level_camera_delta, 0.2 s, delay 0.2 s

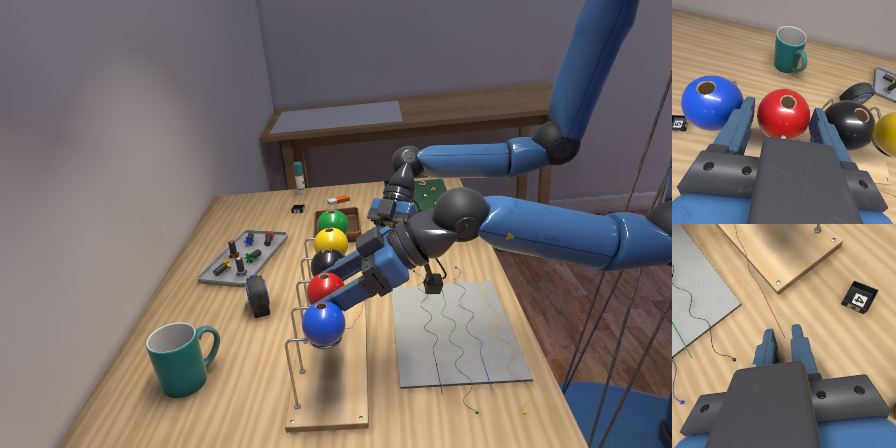R 34 563 999, -38 69 -61, -85 0 53, 20. L -57 430 670, -87 49 3, 3 0 100, 68. Camera 591, -5 43 90, 99 11 0

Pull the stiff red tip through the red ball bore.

R503495502500500500500 L505497500500500500499
